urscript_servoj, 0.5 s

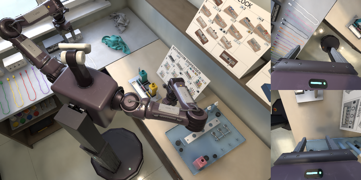R joints 100 83 -124 121 -68 -11 68, 338 -353 966, 1 0 -100, 84 -54 0, 68. L joints -1 136 1 104 -75 44 111, 399 443 1272, 0 0 -100, 0 -100 0, 110. Torso joints 858. Base. Camera -271 -475 2190, 44 28 -86, 44 -89 -6
servoj([1.7439, 1.4438, -2.1646, 2.1092, -1.1822, -0.1961, 1.1947]) # right
rq_move(97) # right
servoj([-0.0222, 2.3792, 0.0152, 1.8169, -1.3041, 0.7747, 1.9429]) # left
rq_move(0) # left
set_torso([0.858])
set_base([0.000, 0.000, 0.0000])

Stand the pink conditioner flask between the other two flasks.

servoj([1.5969, 1.9554, -1.9683, 2.0731, -1.2421, -0.1859, 0.6744]) # right
servoj([-0.0299, 2.3777, 0.0175, 1.8154, -1.2997, 0.7711, 1.9469]) # left
set_torso([0.859])
set_base([0.000, 0.000, 0.0002])
